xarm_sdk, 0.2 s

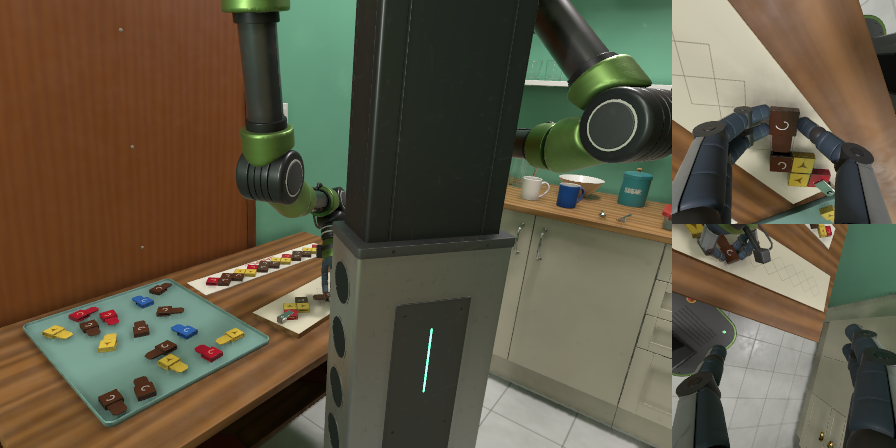R 202 -179 244, 56 0 -83, 72 -49 48, 126, tips 0 -75 146, 12 74 147, -12 74 147. L 303 2 43, 0 0 -100, -99 15 0, 28, tips 0 23 145, 12 -23 146, -12 -23 147. Base. Camera -675 320 570, 90 -30 -31, -30 -95 5
right.set_servo_cartesian([202.3, -179.1, 243.6, 149.7, -16.2, 64.8])
right.set_gripper_position(850)
right.move_thumb(0.0, -74.9, 145.6)
right.move_index(11.5, 73.7, 146.7)
right.move_middle(-11.5, 73.7, 146.7)
left.set_servo_cartesian([302.6, 1.8, 42.9, -179.9, 0.1, -98.4])
left.set_gripper_position(191)
left.move_thumb(0.0, 22.8, 145.4)
left.move_index(11.5, -22.8, 146.3)
left.move_middle(-11.5, -22.6, 146.6)
base.move(0.0, 0.0, 0.0)

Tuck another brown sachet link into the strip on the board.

right.set_servo_cartesian([202.3, -178.9, 243.7, 149.7, -16.2, 64.8])
right.move_index(11.5, 73.6, 146.8)
right.move_middle(-11.5, 73.6, 146.8)
left.set_servo_cartesian([302.8, 8.9, 32.6, -179.9, 0.2, -98.8])
left.set_gripper_position(92)
left.move_thumb(0.0, 18.0, 144.3)
left.move_index(11.5, -19.1, 145.5)
left.move_middle(-11.5, -18.8, 145.8)
base.move(-0.1, -0.2, 0.0)
